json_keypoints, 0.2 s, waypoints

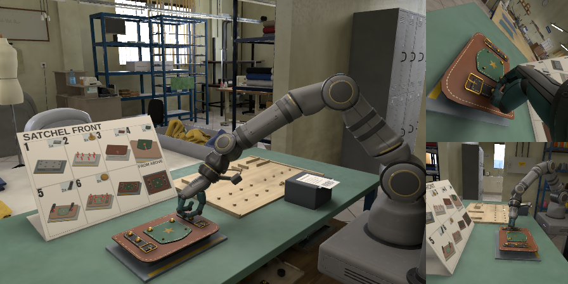R 450 368 42, 3 7 -100, 34 94 7, 0, tips 15 34 87, 16 44 89, 5 36 60. Base. Camera -171 876 450, 70 -67 -24, -69 -72 -1
{"arm": {"points": [446.6, 360.0, 162.1, 446.5, 358.7, 41.6, 453.3, 377.4, 43.1], "thumb": [15.1, 34.2, 87.3], "index": [16.2, 44.5, 88.9], "middle": [5.5, 36.1, 59.9]}, "base": [0.0, 0.0, 0.000]}

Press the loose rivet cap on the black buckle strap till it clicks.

{"arm": {"points": [448.3, 358.6, 171.1, 447.0, 354.7, 50.6, 455.5, 378.2, 52.3], "thumb": [14.6, 25.1, 90.9], "index": [14.6, 53.7, 91.1], "middle": [5.5, 36.2, 62.0]}, "base": [0.0, -0.1, 0.000]}
